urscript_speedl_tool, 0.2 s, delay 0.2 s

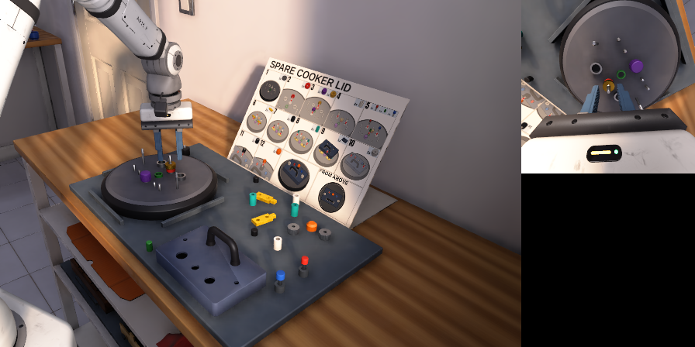R -198 459 912, 0 100 0, -98 0 -18, 32. Base. Camera 557, 1 48 87, 100 -3 0

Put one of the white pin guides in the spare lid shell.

speedl(in_tool([0.185, -0.131, -0.003, 0.00, 0.00, 0.00]), a=5)
rq_move(187)
set_base([0.000, 0.000, 0.00])
